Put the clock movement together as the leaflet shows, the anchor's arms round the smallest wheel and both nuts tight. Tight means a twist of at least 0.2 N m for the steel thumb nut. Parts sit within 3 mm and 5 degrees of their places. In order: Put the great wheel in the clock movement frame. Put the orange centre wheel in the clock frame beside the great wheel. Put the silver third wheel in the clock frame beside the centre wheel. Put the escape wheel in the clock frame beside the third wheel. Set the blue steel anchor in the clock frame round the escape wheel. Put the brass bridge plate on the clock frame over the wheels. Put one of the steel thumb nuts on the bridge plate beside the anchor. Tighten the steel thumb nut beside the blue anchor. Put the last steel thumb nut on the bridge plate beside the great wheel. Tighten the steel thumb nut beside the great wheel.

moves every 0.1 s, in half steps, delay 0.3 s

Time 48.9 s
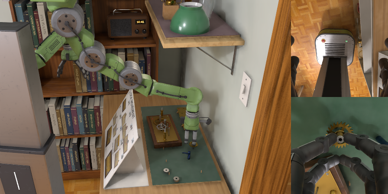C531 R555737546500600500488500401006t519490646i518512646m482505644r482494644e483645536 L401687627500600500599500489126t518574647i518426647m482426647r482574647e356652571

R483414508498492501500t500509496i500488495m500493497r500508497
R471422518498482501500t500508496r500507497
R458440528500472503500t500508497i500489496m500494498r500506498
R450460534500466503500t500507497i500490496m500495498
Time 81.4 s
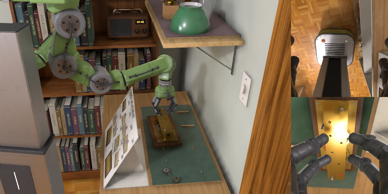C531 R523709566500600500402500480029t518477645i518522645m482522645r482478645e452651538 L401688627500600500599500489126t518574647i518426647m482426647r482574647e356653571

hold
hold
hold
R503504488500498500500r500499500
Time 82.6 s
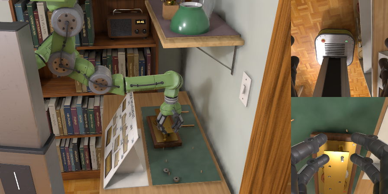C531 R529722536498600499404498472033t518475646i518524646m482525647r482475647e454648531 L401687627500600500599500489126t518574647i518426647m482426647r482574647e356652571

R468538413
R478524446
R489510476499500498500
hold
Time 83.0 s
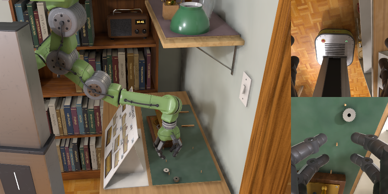C531 R524733512499600500405499468033t518475646i518524646m482525647r482475647e451652525 L401687627500600500599500489126t518574647i518426647m482426647r482574647e356652571

hold
hold
hold
Re504484499
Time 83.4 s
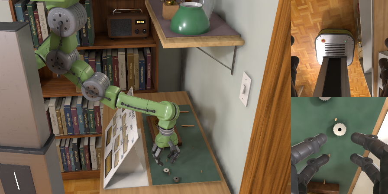C531 R523734509500600500405500468033t518475646i518524646m482525647r482475647e450652525 L401688627500600500599500489126t518574647i518426647m482426647r482574647e356652571

Re509470498
Re510466497
Re510468497
Re510466497
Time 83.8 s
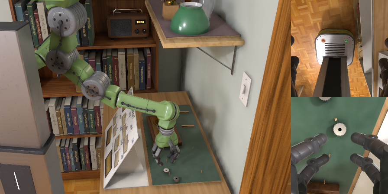C531 R523734509500600500405500468033t518475646i518524646m482525647r482475647e451649524 L401687627500600500599500489126t518574647i518426647m482426647r482574647e356652571

Re513466497
hold
hold
hold
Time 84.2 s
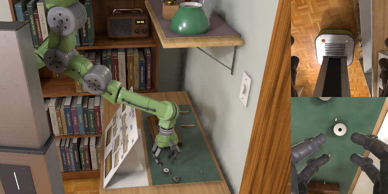C531 R523734509500600500405500468033t518475646i518524646m482525647r482475647e453642524 L401688627500600500599500489126t518574647i518426647m482426647r482574647e356652571

R496508498
R494518499
R496526501
R497528500
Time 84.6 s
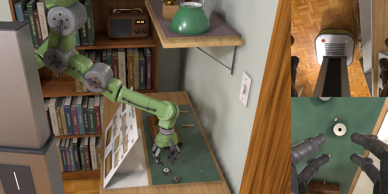C531 R523735509500600500405500468033t518475646i518524646m482525647r482475647e454642524 L401688627500600500599500489126t518574647i518426647m482426647r482574647e356652571

R499530498
R499528498
R499522498
R496516498
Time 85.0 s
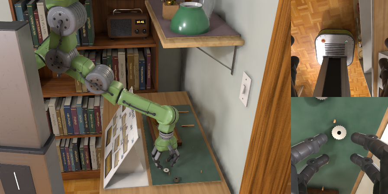C531 R522741509499600500405499468033t518475646i518524646m482525647r482475647e455644523 L401688627500600500599500489126t518574647i518426647m482426647r482574647e356652571

R499510498
R497506500
hold
hold
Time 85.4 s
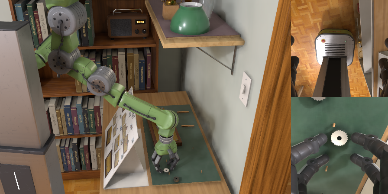C531 R522746509499600500405499468033t518475646i518524646m482525647r482475647e457645523 L401688627500600500599500489126t518574647i518426647m482426647r482574647e356652571

Rt500503500i500498500m500497500r500503500
Rt500508500i500493500m500495500r500505500
Rt500505500i500491500r500505500
Rt500505500i500496500m500495500r500505500
Rt500504500m500495500r500505500
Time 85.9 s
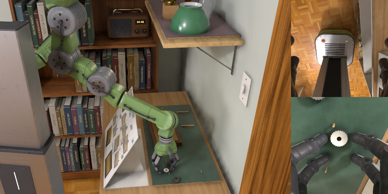C531 R523746509500600500405500468029t518478647i518523646m482523647r482477647e457645523 L401688627500600500599500489126t518574647i518426647m482426647r482574647e356652571

Rt501500500i500501500m500495500r500505500
Rt500509497i500485495m500487495r500513495
Rt500518492i500471487m500476488r500525488
R499496498t500522490i500467484m500474485r500526485
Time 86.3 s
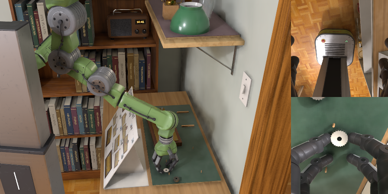C531 R523746509500600500405500468022t518482647i518520647m482517647r482483647e457645523 L401688627500600500599500489126t518574647i518426647m482426647r482574647e356652571

R499486498t500519491i500473487m500485492r500515492
R499472498t500519492i500474489m500487495r500512495
R496448498t500518493i500476490m500489496r500510496e487476503
R498428501500496500500t500517493i500477490m500490496r500510496 L496498498
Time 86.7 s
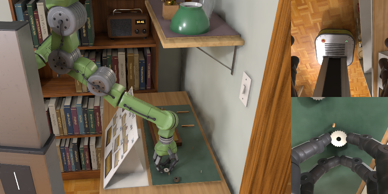C531 R523745509500600500405500468018t518482646i518516646m482505641r482495641e456645523 L401688627500600500599500489126t518574647i518426647m482426647r482574647e356652571

R500420513500484500500t500515494i500478491m500492496r500509496
R504422525500466500500t500514495i500480492m500494497r500507497
R508438539501448502500t500513496i500481493m500495498r500505498
R512456549501434502500t500512495i500483493m500496498
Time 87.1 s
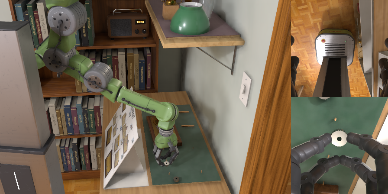C531 R523731510500600500407500463018t518483646i518517646m482505642r482494643e452640524 L401687627500600500599500489126t518574647i518426647m482426647r482574647e356652571

R513470553501426502500t500512496i500484494m500497499r500503499e505496514
R510478553501424502500t500510496i500485495m500498499r500502499e507498512
R506484551501426502500i500486496m500499500r500501500
R505486549502426499500t500509497i500487496m500500499r500501500e503502510
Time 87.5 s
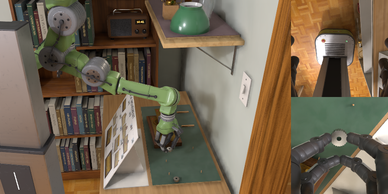C531 R525721520500600500432500426019t518483647i518517646m482506643r482494643e451636527 L401687627500600500599500489126t518574647i518426647m482426647r482574647e356652571

R500490548502426499500t500508497i500488496m500501500r500499500
R494492548502426499500
R491492547500426500500t500507497i501488496
R488494547500426500500t500508497e493508511
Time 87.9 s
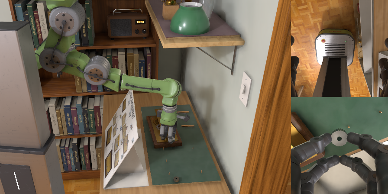C531 R527719531500600500481500402019t518483647i518518647m482507643r482493643e452636530 L401688627500600500599500489126t518574647i518426647m482426647r482574647e356652571

R487496545501426502500i501487495m500499500r500501500
R483500543501426502500t500510496i501485494m500498499r500503499
R483502543502430499500i501485494m500497499
R483508541502436499500i501485495
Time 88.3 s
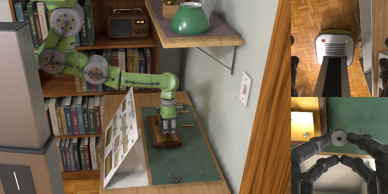C531 R525718542500600499535499407019t518482647i518518647m482508643r482492643e450637532 L401687627500600500599500489126t518574647i518426647m482426647r482574647e356653571

R488508530503452500500i501486495
R493510518501470502500i501486495
R496510508500486500500
R497508502
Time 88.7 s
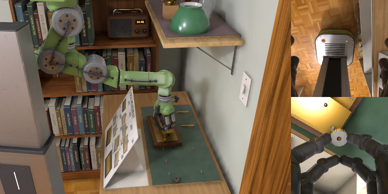C531 R522719550500600500573500432019t518482647i518517647m482507643r482493643e449636534 L401687627500600500599500489126t518574647i518426647m482426647r482574647e356653571

hold
R499498498502500499500
hold
R498498497
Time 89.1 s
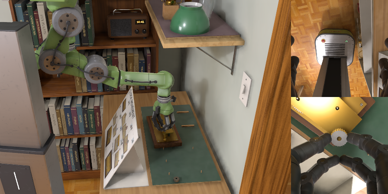C531 R522721551500600500577500437019t518482647i518518647m482507643r482493643e449637534 L401687627500600500599500489126t518574647i518426647m482426647r482574647e356653571

hold
R498502497
R498504497
R498506497
R498504497
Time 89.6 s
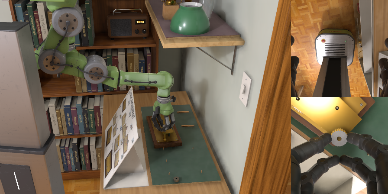C531 R522721551500600500578500437019t518482647i518518647m482507643r482493643e449637534 L401687627500600500599500489126t518574647i518426647m482426647r482574647e356653571

R497504500
R497504500
hold
Rt500509497i501486495
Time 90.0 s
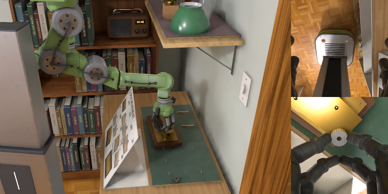C531 R522723551500600500578500437019t518482647i518518647m482507643r482493643e449638534 L401687627500600500599500489126t518574647i518426647m482426647r482574647e356653571

Ri501486495
Ri501486495
Ri501486495m500499500
R499502498i501486495
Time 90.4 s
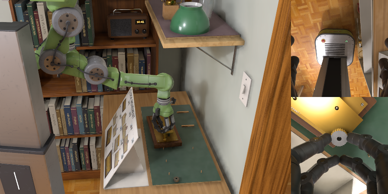C531 R521723551500600500578500437019t518482647i518518647m482507643r482493643e449638534 L401687627500600500599500489126t518574647i518426647m482426647r482574647e356653571

R499506498i501486495r500501500
R498506497i501486495
R497502500500504500500i501487495
R494500502500528500500i502487495
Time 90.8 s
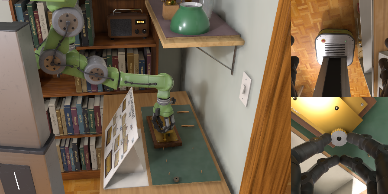C531 R521724551500600500578500437019t518482647i518517647m482507643r482493643e450638534 L401687627500600500599500489126t518574647i518426647m482426647r482574647e356653571

R491498505500556500500i502487495r500501499
R490498510500584500500t500508497i502487495m500500499
R491500515500604500500i502487496
R494500515500612500500i502487495e500506503
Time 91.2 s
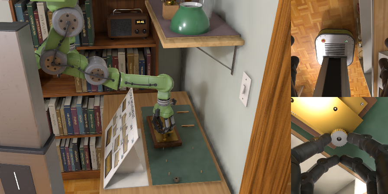C531 R521725551500600500568500427019t518482647i518517647m482507643r482493643e449639534 L401687627500600500599500489126t518574647i518426647m482426647r482574647e356653571

R497498515500614500500t500510497i502485495m500498500r500502500
R501498517500614500500t500511496i502484494m500496499r500503499
R504498515502614499500t500512495i502483493m500495498r500504498
R507498512502614499500t500511496i502484494m500496498
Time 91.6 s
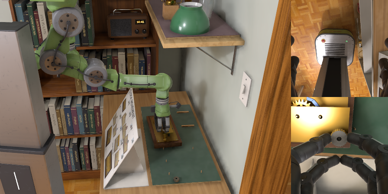C531 R520725555500600500500500400019t518482647i518517647m482508643r482493643e448641535 L401687627500600500599500489126t518574647i518426647m482426647r482574647e356652571

R511498511500616500500t500510496i502485494m500498499r500502499
R513498507500616500500i502485495
R515498503500614500500i502485495
R516498501500614500500i502485494e518504504
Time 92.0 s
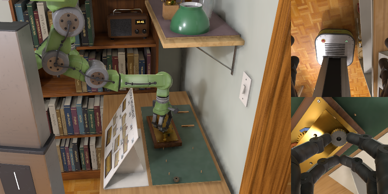C531 R521725558500600500425500433019t518482647i518517646m482506643r482494643e450644536 L401687627500600500599500489126t518574647i518426647m482426647r482574647e356653571

R516498498500614500500i502485494e515500503
R515498493502614499500i502485494
R514498489500614500500t500511496i502485494m500497499r500503499
R512498486500614500500i502485494
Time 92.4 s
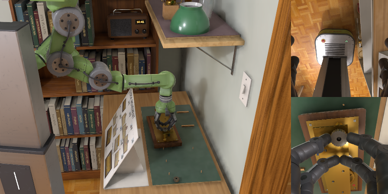C531 R525725559500600500401500512019t518482647i518517647m482507643r482493643e454645537 L401687627500600500599500489126t518574647i518426647m482426647r482574647e356653571

R509498483500614500500i501484494
R505498481500614500500i501485494
R502498480500614500500i501484494
R497498480500614500500i501485494m500498499r500502499
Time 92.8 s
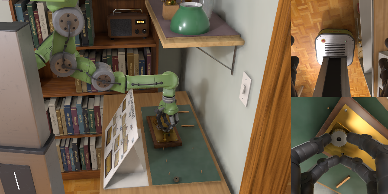C531 R528725557500600500442500582019t518482647i518517647m482507643r482493643e455648536 L401687627500600500599500489126t518574647i518426647m482426647r482574647e356653571

R494498479500614500500t501510497i501485495e494506495
R491498482500614500500e491504495
R488498484500614500500
R485498487500614500500t500509497i501486495m500499500r500501500
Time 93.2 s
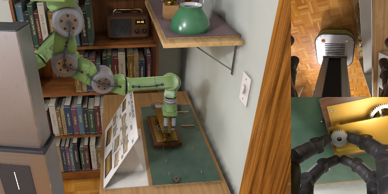C531 R529725554500600500523500597019t518483647i518518647m482507643r482493643e454650535 L401687627500600500599500489126t518574647i518426647m482426647r482574647e356653571

R481498489500610500500t500508497i501487495
R484498492500594500500t500507497i501487495m500501500r500499500
R486498495500574500500t500505498i501491497
R490498497500544500500t500502499i500497499
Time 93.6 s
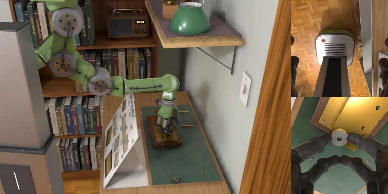C531 R527725551500600500587500548019t518483647i518518647m482507643r482493643e451652534 L401687627500600500599500489126t518574647i518426647m482426647r482574647e356653571

Rt500499500i500501500
Ri500501500m500501500r500499500
Rt500498500i500502500m500502500r500498500
Rt500498500i500502500m500503500r500497500
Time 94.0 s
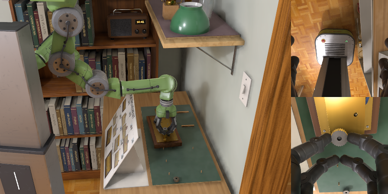C531 R525725550500600500600500505021t518482647i518519647m482508643r482492643e449653533 L401687627500600500599500489126t518574647i518426647m482426647r482574647e356653571

Rt500495500i500505500m500508501r500492501
Rt500497500i500504500m500510503r500489503
Ri500501500m500510503r500490503
Rm500507502r500493502
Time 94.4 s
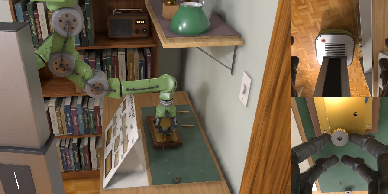C531 R525725550500600500600500505027t518479647i518522647m482511643r482489643e449653533 L401687627500600500599500489126t518574647i518426647m482426647r482574647e356653571

R499498498500496500500m500505501r500496501
R502498499500472500500
R507498499500444500500r500498501
R512498503500416500500
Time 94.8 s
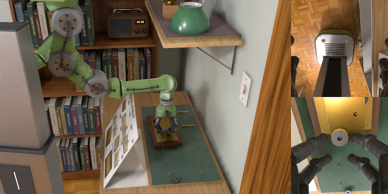C531 R525725550500600500600500507030t518477647i518523647m482521646r482479646e449653533 L401687627500600500599500489126t518574647i518426647m482426647r482574647e356653571

R513498507500396500500r500499500
R513498510500386500500e518484507
R509498511500384500500e515484506
R504498515500386500500e512486506
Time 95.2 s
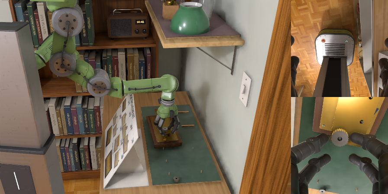C531 R527725551500600500580500559030t518477647i518523647m482522646r482477647e452652534 L401687627500600500599500489126t518574647i518426647m482426647r482574647e356653571

R502498516502386499500e511486507
R499496516502384499500
R494498515500386500500
R491498515500386500500
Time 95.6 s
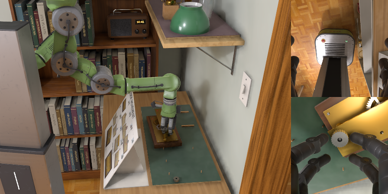C531 R529725554500600500509500600030t518477647i518523647m482522646r482477647e455649536 L401687627500600500599500489126t518574647i518426647m482426647r482574647e356652571

R488498514500386500500
R486498511502386499500
R483500508500384500500
R482498503500384500500e490486500
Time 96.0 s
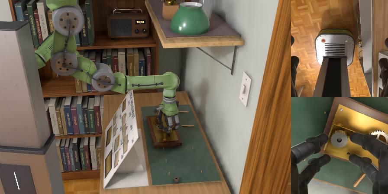C531 R528725558500600500431500573030t518477647i518523647m482522646r482477647e455647537 L401687627500600500599500489126t518574647i518426647m482426647r482574647e356652571

R480498500500386500500e489484499
R479498496500386500500
R481498495500386500500
R483498491500386500500
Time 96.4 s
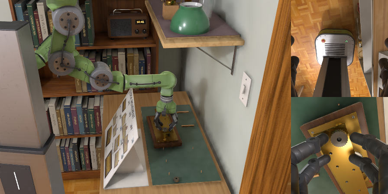C531 R524725559500600500400500497030t518477647i518523647m482522646r482477647e452645536 L401687627500600500599500489126t518574647i518426647m482426647r482574647e356652571

R485498487500384500500
R488498484500384500500
R489498483500384500500
R495498481500386500500e499484496
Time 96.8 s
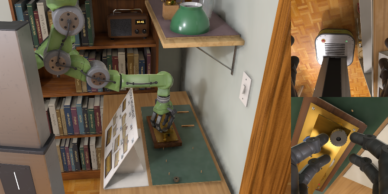C531 R521725557500600500436500423030t518477647i518523647m482522646r482477647e449643535 L401687627500600500599500489126t518574647i518426647m482426647r482574647e356652571

R498500481500386500500e503482498
R502498480500386500500
R504498482500388500500
R506498485500404500500
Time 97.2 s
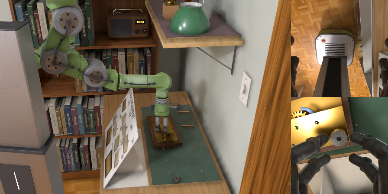C531 R520725554500600500515500401030t518477647i518523647m482522646r482477647e448640534 L401687627500600500599500489126t518574647i518426647m482426647r482574647e356652571

R505498491500426500500
R504498495500456500500
hold
hold
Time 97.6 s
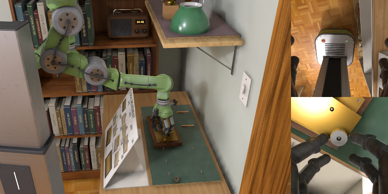C531 R521725551500600500575500434030t518477647i518523647m482522646r482477647e450638534 L401687627500600500599500489126t518574647i518426647m482426647r482574647e356652571

hold
Rt500506500i500494500m500496501r500505500
hold
Rt500506499i500494499m500496500r500505500
Rt500501500i500499500m500494500r500505500
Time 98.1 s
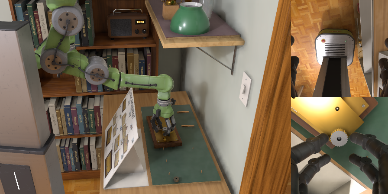C531 R522725551500600500580500440028t518478647i518522647m482522646r482478647e450638534 L401687627500600500599500489126t518574647i518426647m482426647r482574647e356652571

Rt500506498i500491497m500492498r500506498
Rt500516493i500477490m500479491r500519491
Rt500525488i500466482m500470483r500529484
Ri500467483m500476486r500524487
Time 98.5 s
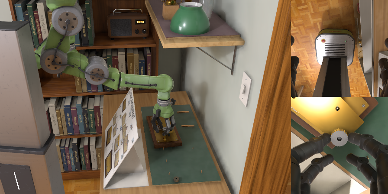C531 R522725551500600500580500440022t518481647i518519647m482516647r482484646e450638534 L401687627500600500599500489126t518574647i518426647m482426647r482574647e356652571

R497496500500516500500t500522490i500469485m500484491r500517492
R494496502500542500500t501521491i500470486m500485493r500515493
R492496509502570499500i500471486m500486493r500514493
R493496513502594499500t501520491i500473487m500487493r500513493
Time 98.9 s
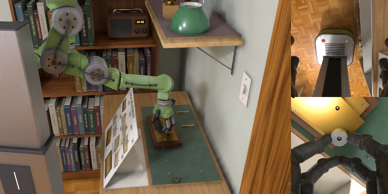C531 R521725551500600500577500436018t518483646i518517646m482505642r482494641e450638534 L401687627500600500599500489126t518574647i518426647m482426647r482574647e356652571

R494496515500610500500t500519492i500473488m500488493r500512494
R498496517500614500500t500518493i500474489m500489495r500511495e501506504
R501498517500614500500i500475489e504508505
R504498515502616499500t500518493i500476489m500490495r500510495e504510505
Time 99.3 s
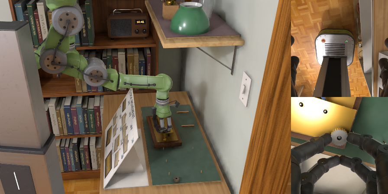C531 R520725553500600500524500403018t518483646i518517646m482505642r482495642e448641534 L401687627500600500599500489126t518574647i518426647m482426647r482574647e356652571

R507496512500616497500t500517493i500476490r500509496e506510505
R510498510500614500500t500516494i500478491m500491496r500508497
R513498507500614500500t501516494i500479492m500492497r500507497
R514498505500614500500t501515494i500480492m500493497r500507497
